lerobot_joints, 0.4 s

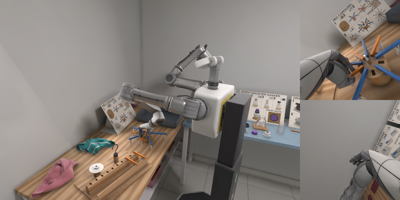R joints 90 10 47 131 -54 -98 65, 440 -542 653, 95 -30 8, -24 -88 -42, 104, tips 9 -10 133, 25 112 135, 7 113 135, -11 113 131. L joints 94 38 -114 123 -140 82 -45, 507 144 79, 10 7 -99, -96 -27 -11, 14, tips 16 -36 134, 26 -66 135, 7 -66 135, -11 -45 67. Torso joints 775. Base. Camera -325 1138 893, 57 -74 -36, -79 -61 0
{"right_j1.pos": 89.9, "right_j2.pos": 10.0, "right_j3.pos": 47.3, "right_j4.pos": 131.0, "right_j5.pos": -54.2, "right_j6.pos": -97.9, "right_j7.pos": 64.9, "right_grip.pos": 100, "right_thumb_x.pos": 8.8, "right_thumb_y.pos": -10.0, "right_thumb_z.pos": 133.1, "right_index_x.pos": 24.9, "right_index_y.pos": 112.3, "right_index_z.pos": 134.9, "right_middle_x.pos": 6.5, "right_middle_y.pos": 112.7, "right_middle_z.pos": 135.3, "right_ring_x.pos": -11.4, "right_ring_y.pos": 113.1, "right_ring_z.pos": 131.3, "left_j1.pos": 93.8, "left_j2.pos": 38.2, "left_j3.pos": -114.2, "left_j4.pos": 123.1, "left_j5.pos": -140.0, "left_j6.pos": 82.4, "left_j7.pos": -44.7, "left_grip.pos": 13, "left_thumb_x.pos": 16.2, "left_thumb_y.pos": -36.0, "left_thumb_z.pos": 133.9, "left_index_x.pos": 25.8, "left_index_y.pos": -65.7, "left_index_z.pos": 135.1, "left_middle_x.pos": 7.0, "left_middle_y.pos": -65.8, "left_middle_z.pos": 135.4, "left_ring_x.pos": -11.3, "left_ring_y.pos": -44.9, "left_ring_z.pos": 66.8, "t1.pos": 775.2, "forward.pos": 0.0, "left.pos": 0.0, "turn_left.pos": 0.0}

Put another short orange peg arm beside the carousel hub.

{"right_j1.pos": 89.9, "right_j2.pos": 10.0, "right_j3.pos": 47.3, "right_j4.pos": 131.0, "right_j5.pos": -54.2, "right_j6.pos": -97.9, "right_j7.pos": 64.9, "right_grip.pos": 100, "right_thumb_x.pos": 8.8, "right_thumb_y.pos": -9.9, "right_thumb_z.pos": 133.1, "right_index_x.pos": 24.9, "right_index_y.pos": 112.2, "right_index_z.pos": 134.9, "right_middle_x.pos": 6.5, "right_middle_y.pos": 112.7, "right_middle_z.pos": 135.4, "right_ring_x.pos": -11.4, "right_ring_y.pos": 113.0, "right_ring_z.pos": 131.4, "left_j1.pos": 94.7, "left_j2.pos": 38.6, "left_j3.pos": -113.8, "left_j4.pos": 124.0, "left_j5.pos": -139.1, "left_j6.pos": 82.7, "left_j7.pos": -44.9, "left_grip.pos": 14, "left_thumb_x.pos": 16.2, "left_thumb_y.pos": -35.3, "left_thumb_z.pos": 133.9, "left_index_x.pos": 25.8, "left_index_y.pos": -65.8, "left_index_z.pos": 135.2, "left_middle_x.pos": 6.9, "left_middle_y.pos": -65.8, "left_middle_z.pos": 135.4, "left_ring_x.pos": -10.8, "left_ring_y.pos": -43.4, "left_ring_z.pos": 71.1, "t1.pos": 775.2, "forward.pos": 0.1, "left.pos": 0.0, "turn_left.pos": 0.0}
